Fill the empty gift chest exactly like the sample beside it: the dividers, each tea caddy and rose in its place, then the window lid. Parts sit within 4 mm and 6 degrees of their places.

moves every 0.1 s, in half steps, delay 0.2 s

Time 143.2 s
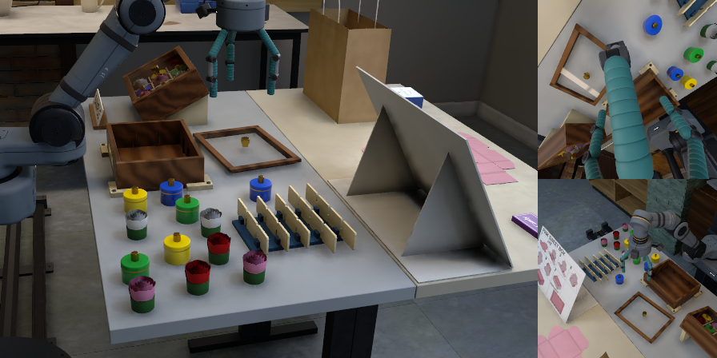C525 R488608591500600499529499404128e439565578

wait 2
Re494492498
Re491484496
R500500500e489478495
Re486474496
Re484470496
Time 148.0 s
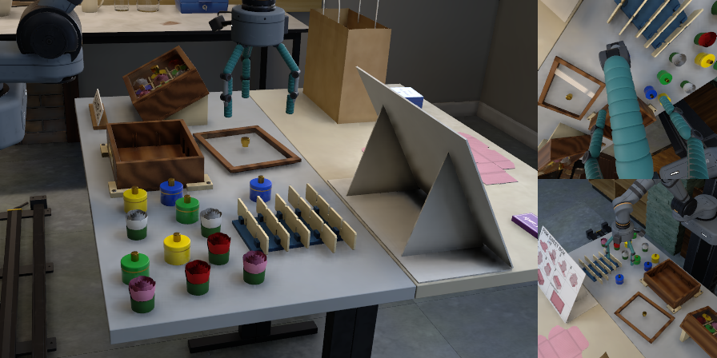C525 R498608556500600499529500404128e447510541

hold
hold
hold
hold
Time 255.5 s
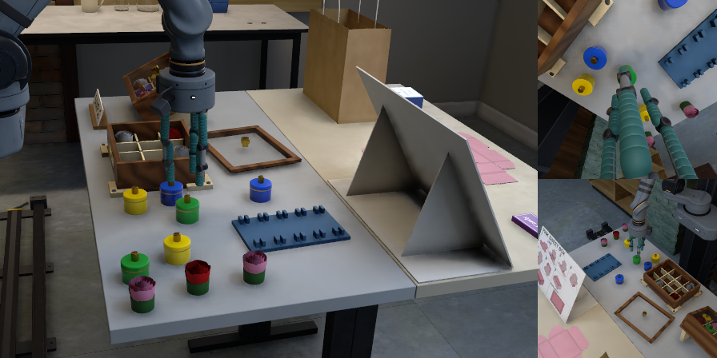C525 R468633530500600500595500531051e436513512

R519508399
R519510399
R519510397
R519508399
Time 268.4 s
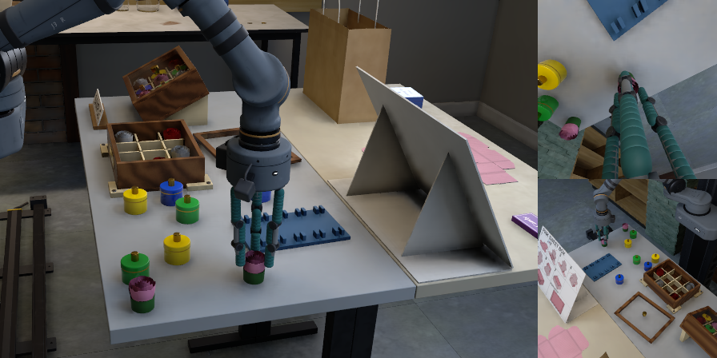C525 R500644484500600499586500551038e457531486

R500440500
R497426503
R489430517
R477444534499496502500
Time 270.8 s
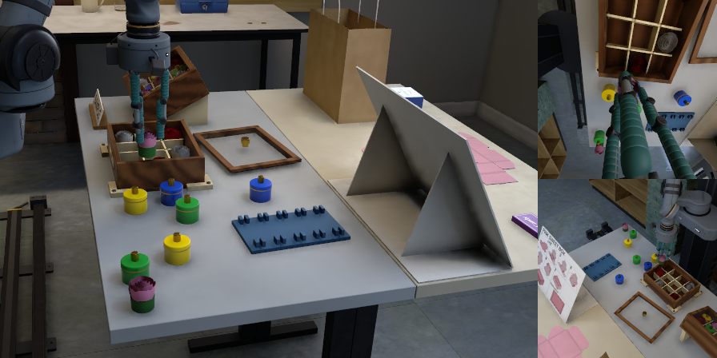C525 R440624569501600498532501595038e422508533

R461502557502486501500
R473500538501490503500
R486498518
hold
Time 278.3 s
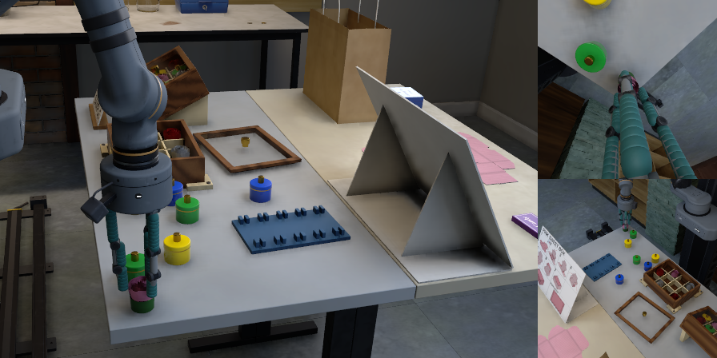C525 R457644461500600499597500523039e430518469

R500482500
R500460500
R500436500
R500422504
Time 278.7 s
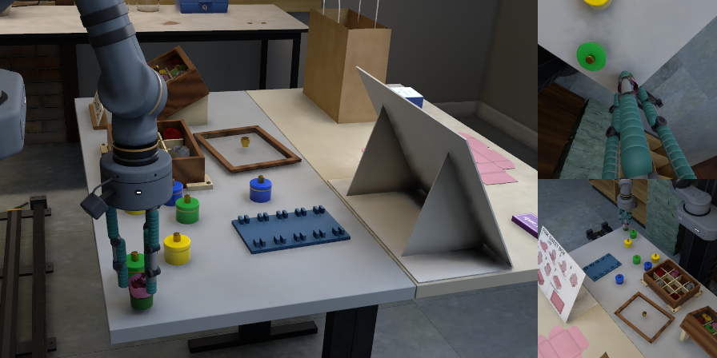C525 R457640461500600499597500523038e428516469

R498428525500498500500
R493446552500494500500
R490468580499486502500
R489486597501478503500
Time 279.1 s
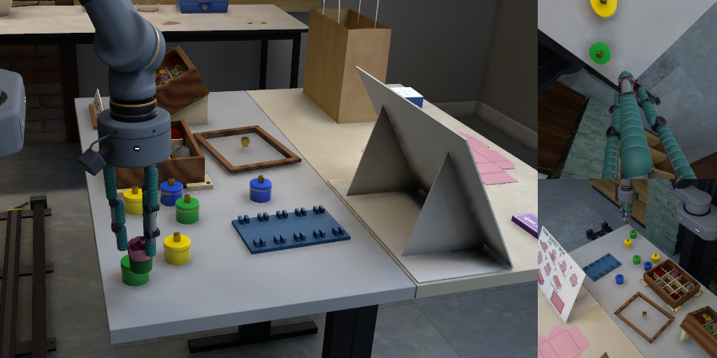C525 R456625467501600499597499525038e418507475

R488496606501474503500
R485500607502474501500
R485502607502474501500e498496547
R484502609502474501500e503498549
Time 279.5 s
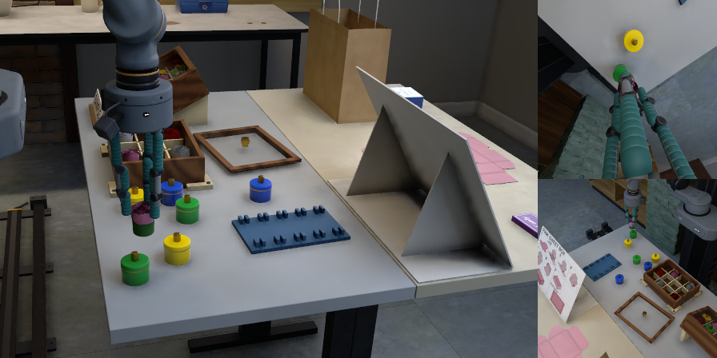C525 R454623489501600498591500542038e417503487

R485502607502474501500e505498550
R485502607502476501500e505504550
R484500609501476503500e508506553
R484500609501474503500e513504557
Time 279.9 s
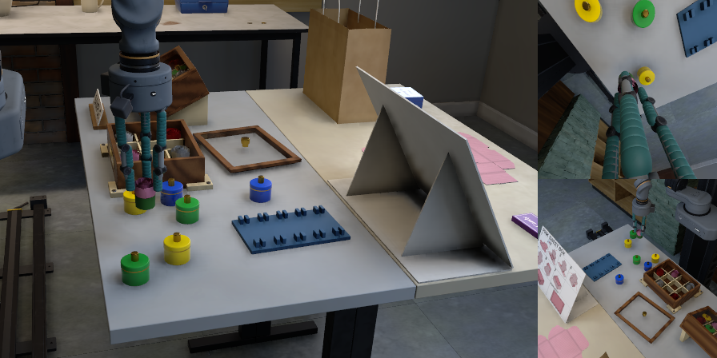C525 R451624512501600498581500558038e417503498

R487502607504474502500e517504557
R487502607504474502500e516508561
R485502607502474501500
R483500606502474501500
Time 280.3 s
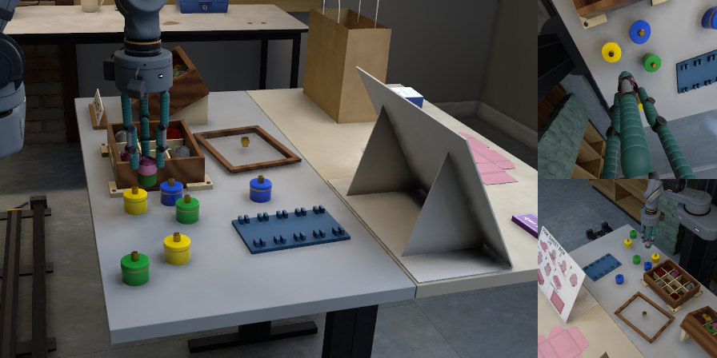C525 R448624535500600498568501573038e420504511

R485500607502476501500
R485502607502474501500
R485502607502474501500
R486500605502474501500
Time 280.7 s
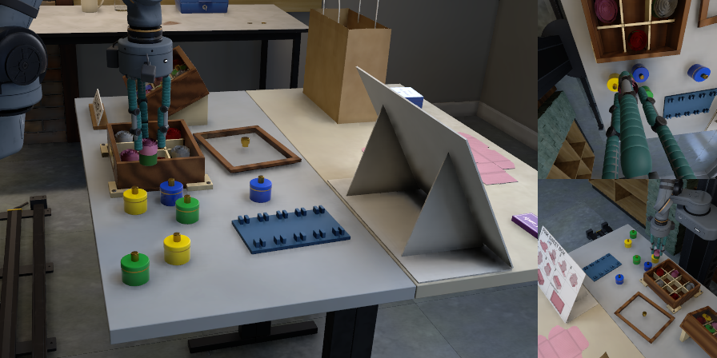C525 R445624559500600498552501585038e423507527

R487500603502474501500
R486502605502474501500
R486502600502476501500
R486500594503478499500
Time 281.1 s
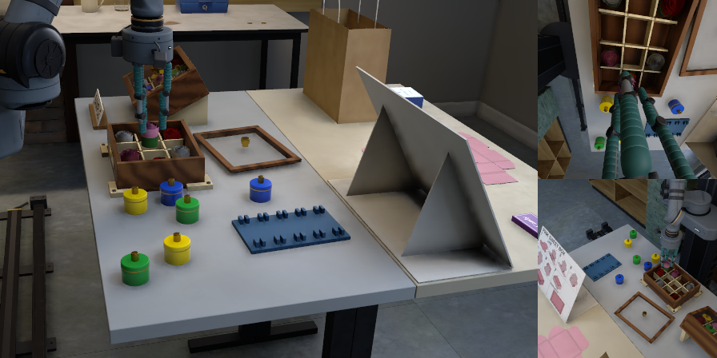C525 R442624582500600498534502594038e425511543

R490500574503482499500
R492500549501488498500
R497500523
R500500506502498501500
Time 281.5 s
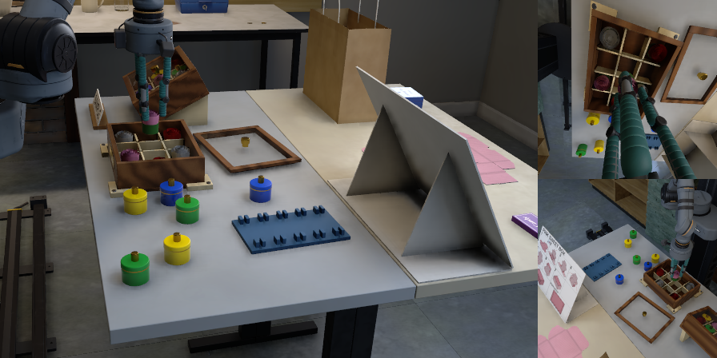C525 R440624599500600498521502598038e425515556

hold
hold
R501502498503502499500
R503506499e499506491
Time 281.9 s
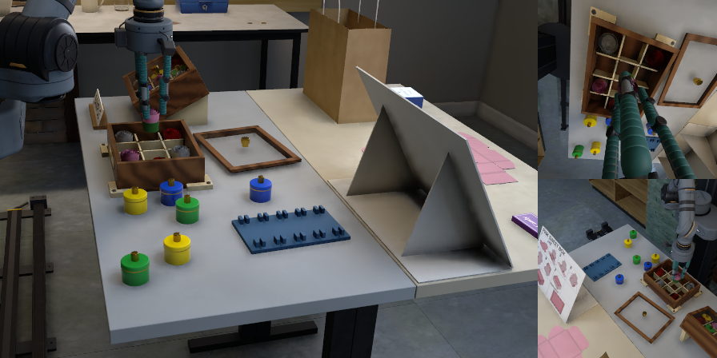C525 R440624599500600499520501598038e425515556

R503514499
R501524498
R500532500
R500536500
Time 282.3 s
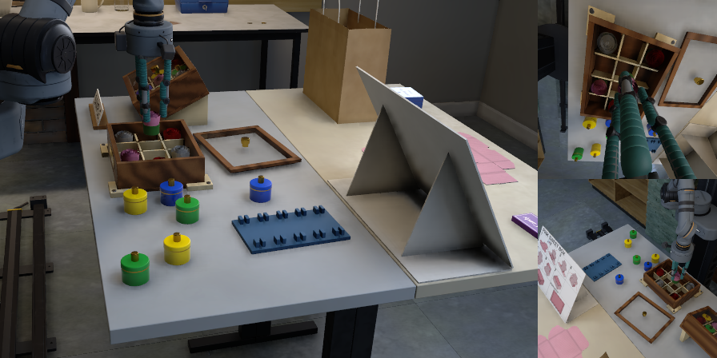C525 R440627599501600500521500598038e425517556

R501538498
R501538498
R500536500
R500534500
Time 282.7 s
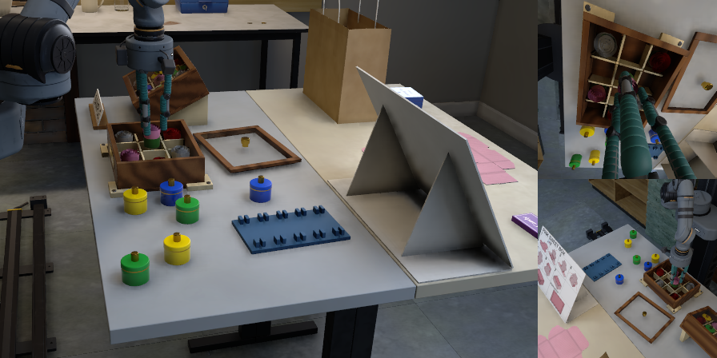C525 R440636599500600500521500598038e426521559

R500532500
R500526500
R500514500
hold
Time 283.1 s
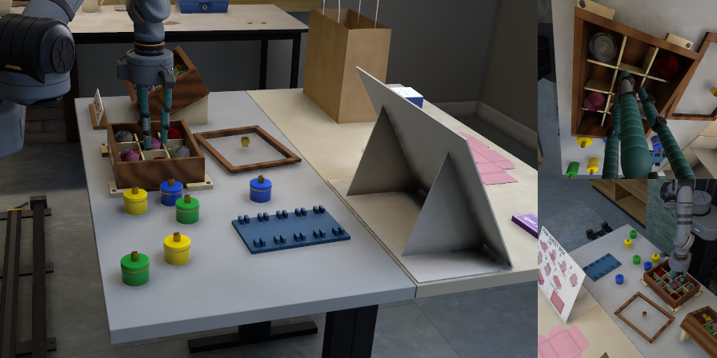C525 R440643599500600500521500598038e427525562

hold
R501502498500500500506
hold
hold
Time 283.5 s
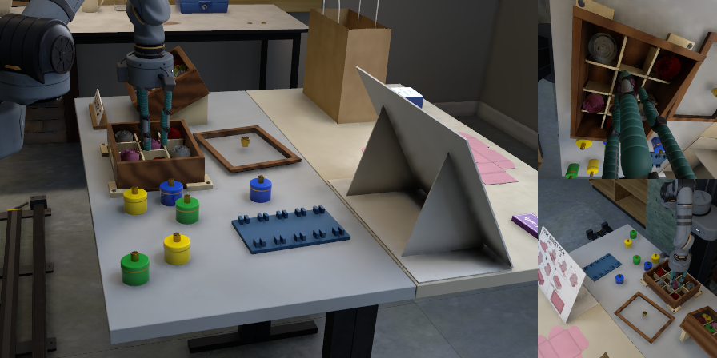C525 R440643599500600500521500598039e427525562

hold
R500502500
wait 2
R500486500
R500468500
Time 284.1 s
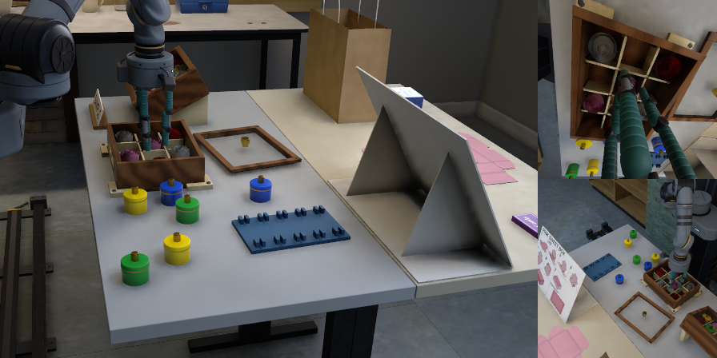C525 R440643599500600500521500598043e427525562

R501450498
R501440492500500500483
R510446472500504500500
R519462449498510499500
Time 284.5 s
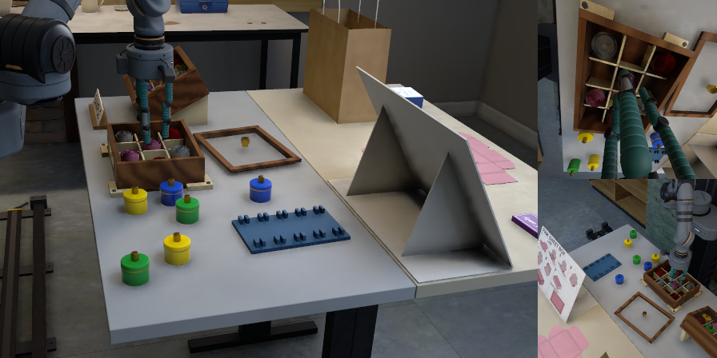C525 R440635599501600500521500598044e426519557

R527482427497520501500
R530496415499528502500
R534504410500532500500
R534508410500532500500
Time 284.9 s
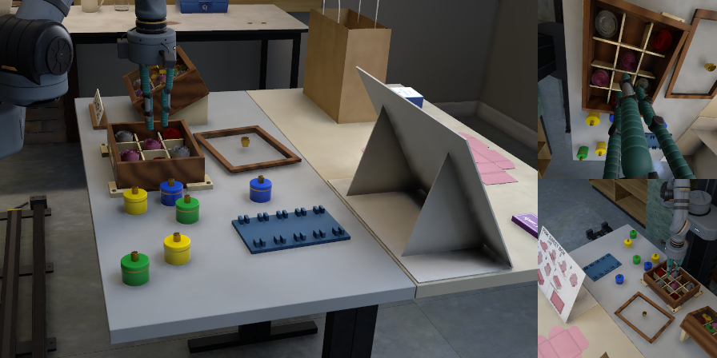C525 R445628586500600500532500595027e427513545

R531512411498532499500e511498444
R530518413498532499500e513504449
R528528418498530499500e517508459
R525534430498528499500e521514472
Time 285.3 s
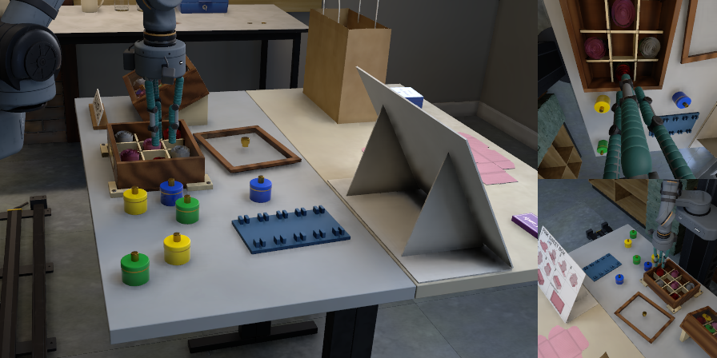C525 R451630566501600500554500584027e429512533

R518534451498522499500
R512526471500514500500
R504514484
hold
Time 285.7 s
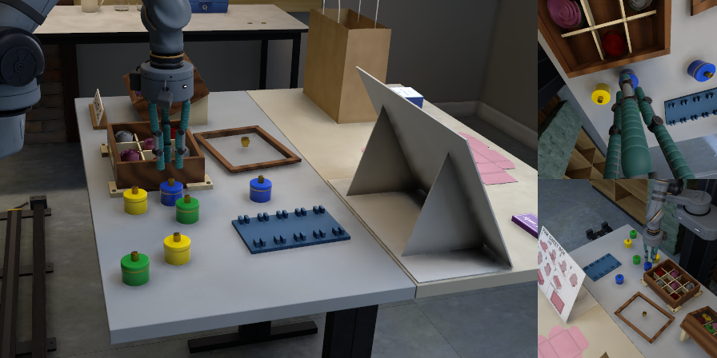C525 R456637553500600499569500573027e433515528

R500500500
hold
hold
R502502501
R504506500
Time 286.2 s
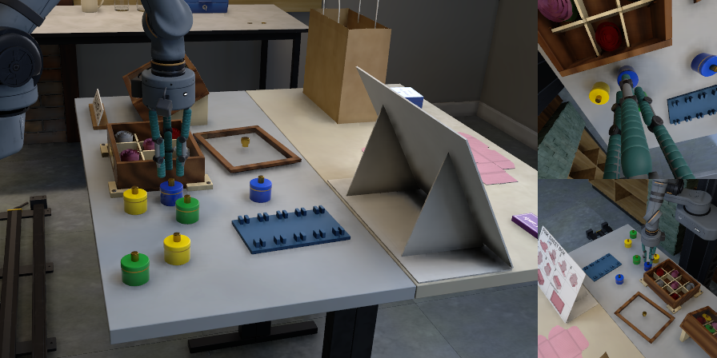C525 R456638552500600499570500572027e433516528

R504514500
R503522499
R500524500500502500500
R498522499
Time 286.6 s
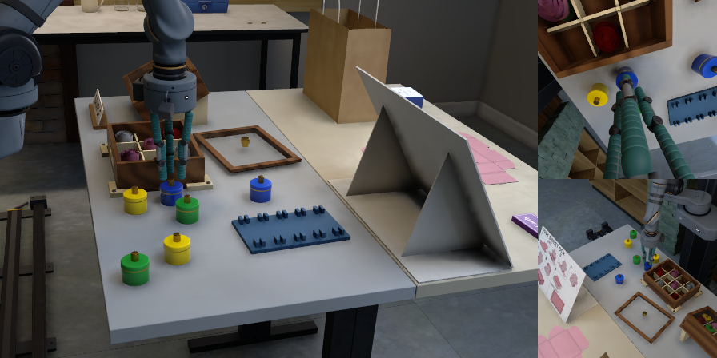C525 R457641552500600499570500572027e435518529

R498512499
R500504500
hold
R500500500500500500473
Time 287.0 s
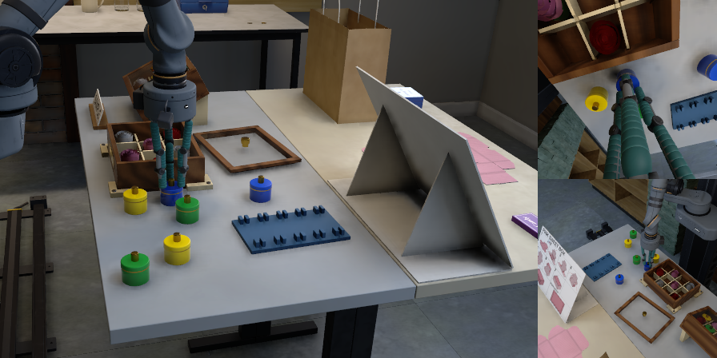C525 R457644552500600499570500571027e436519531

hold
hold
hold
hold
hold
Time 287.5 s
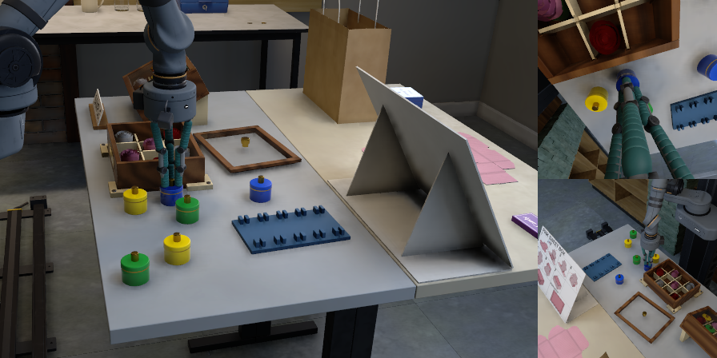C525 R457644552500600499570500571012e436519531

hold
hold
R500484500
R500466500
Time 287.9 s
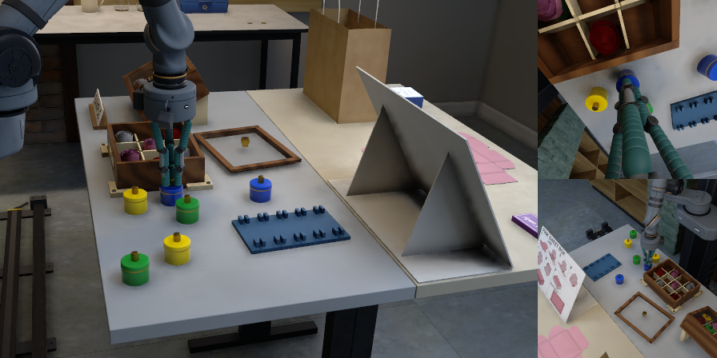C525 R457644552500600499570500571012e436520531

R500444500
R501426503
R503424514
R505434530
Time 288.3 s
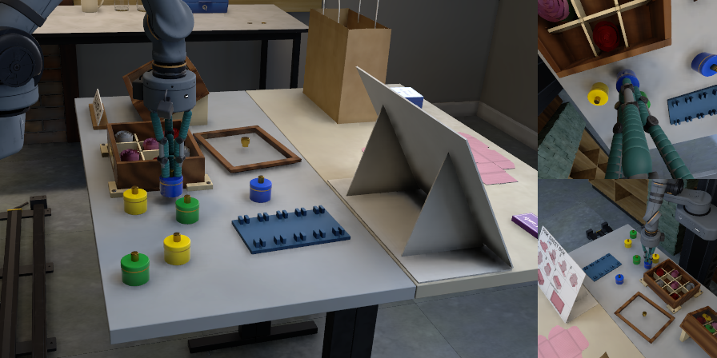C525 R457635552500600500570500571012e432512526

R509452556
R514472580
R515492587
R514506580
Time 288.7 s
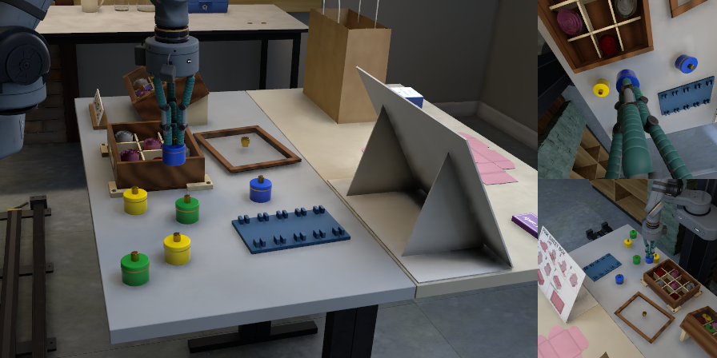C525 R459622560500600499570500571012e430509529

R512514559
R508514538
R503508519
hold
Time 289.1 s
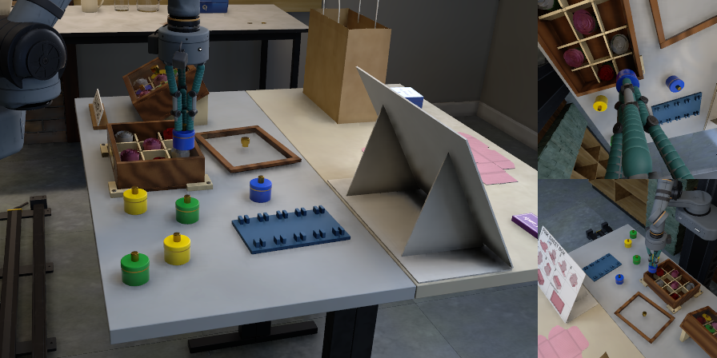C525 R462623576500600498571501571012e434514540

R500498500
hold
hold
hold
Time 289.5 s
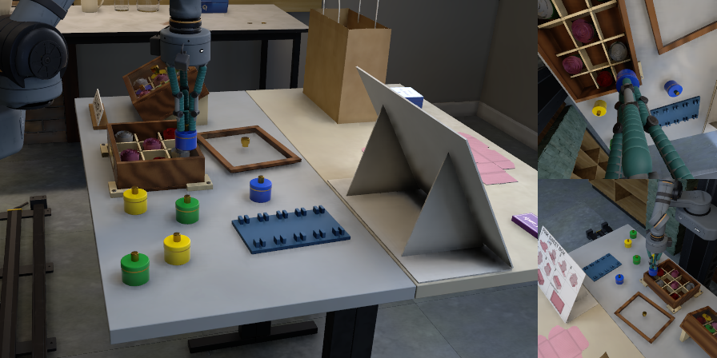C525 R462624577501600499570500571012e434514540

R498502499
R496506500502498501500
R496516498
R498524499e504518502
R500532500
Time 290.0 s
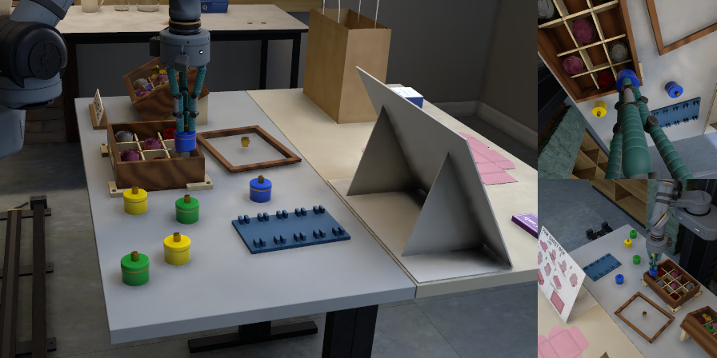C525 R461625577500600500570500572012e434514540

R500536500
R500538500
R501538498
R501538498
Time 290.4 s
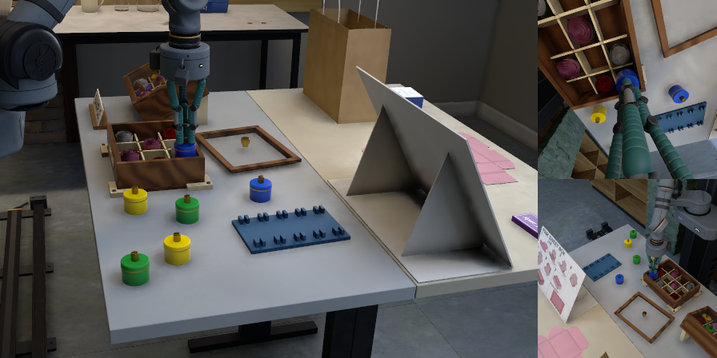C525 R461633577500600500570500572012e436519543

R501536498
R501530498
R500524500
R500512500
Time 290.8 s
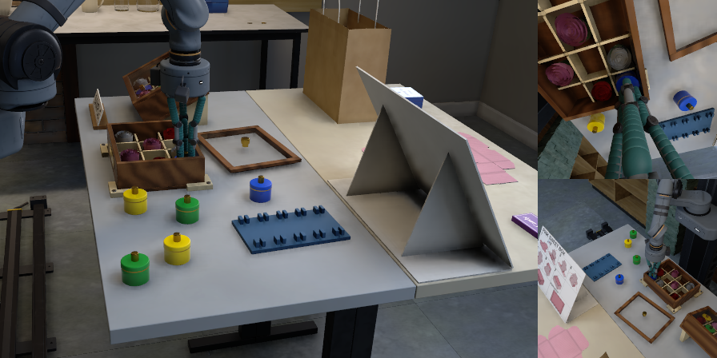C525 R461641577500600500570500572012e438523545

hold
R500504500
hold
R500504500500500500510
R500504500500500500507
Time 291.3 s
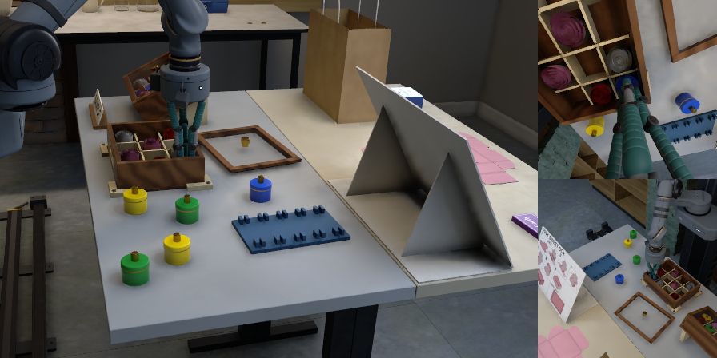C525 R461642577500600500570500572012e439524546

hold
hold
hold
hold
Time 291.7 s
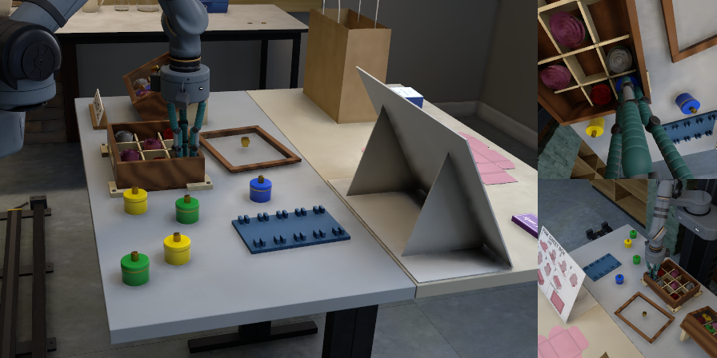C525 R461642577500600500570500572018e439524546

R500486500
R499470497
R498454495
R494446489500500500508
R481456468
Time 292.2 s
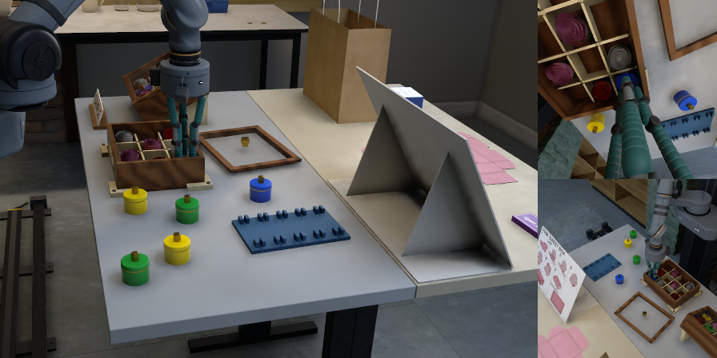C525 R461637576500600500570500572019e437520543

R467474445
R459492428
R456504420
R456512420497500501500
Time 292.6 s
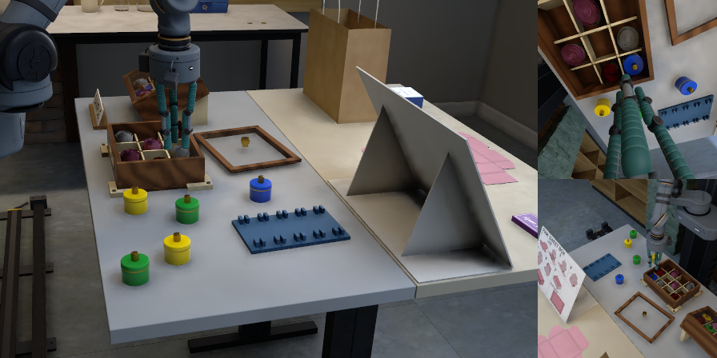C525 R455630565501600501570499572027e431513533

R455518422
R459524426
R463526434
R473522452498502499500
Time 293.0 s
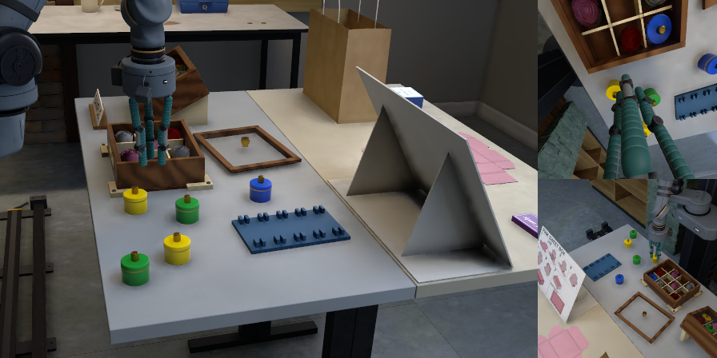C525 R445634548501600500570500572027e425510524

R483518469
R491510485
R497504497499500502500
hold
